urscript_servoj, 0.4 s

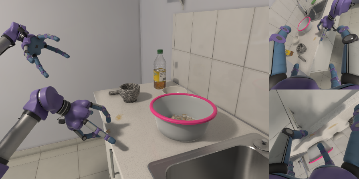R joints 8 -5 113 -4 -95 56, 639 -359 946, 59 -46 -67, 56 -37 74, 55, tips 0 -43 179, 146 0 157, 0 31 180, -146 0 157. L joints 63 -2 57 112 -133 82, 738 1 1215, -4 -87 -50, -100 -1 10, 195, tips 0 110 179, 110 0 179, 0 -110 179, -110 0 179. Camera 85 -793 1386, 84 41 -37, 42 -90 -4
servoj([0.1342, -0.0896, 1.9636, -0.0679, -1.6531, 0.9838]) # right
rq_move(184) # right
set_thumb([0.000, -0.043, 0.179]) # right
set_index([0.146, 0.000, 0.157]) # right
set_middle([0.000, 0.031, 0.180]) # right
set_ring([-0.146, 0.000, 0.157]) # right
servoj([1.0989, -0.0413, 0.9955, 1.9501, -2.3202, 1.4227]) # left
rq_move(0) # left
set_thumb([0.000, 0.110, 0.179]) # left
set_index([0.110, 0.000, 0.179]) # left
set_middle([0.000, -0.110, 0.179]) # left
set_ring([-0.110, 0.000, 0.179]) # left

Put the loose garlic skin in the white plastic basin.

servoj([0.0759, -0.1183, 1.9708, -0.1924, -1.4956, 0.9306]) # right
rq_move(223) # right
set_thumb([0.000, -0.023, 0.179]) # right
set_middle([0.000, 0.020, 0.179]) # right
set_ring([-0.145, 0.000, 0.157]) # right
servoj([1.0984, -0.0413, 0.9968, 1.9501, -2.3205, 1.4234]) # left
